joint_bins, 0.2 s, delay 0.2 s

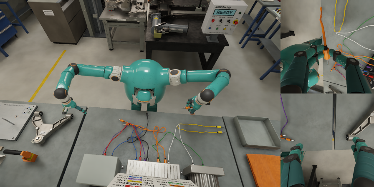R joints 8 102 18 101 -76 103 -74, 346 -501 1076, -1 -1 -100, 1 -100 1, 126, tips 0 -75 146, 12 74 147, -12 74 147. L joints 107 104 -71 120 -49 105 45, 276 330 1136, -23 -11 -97, 97 -3 -23, 9, tips 0 12 145, 12 -15 146, -12 -15 147. Torso joints 473. Base. Camera 799 26 1972, -59 -5 -80, -8 100 0

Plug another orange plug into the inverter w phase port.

128 128 128 128 128 128 128 255 128 128 128 128 128 128 128 128 128 128 128 128 128 128 128 128 0 128 128 128 128 128 128 128 129 128 128 128 128 128
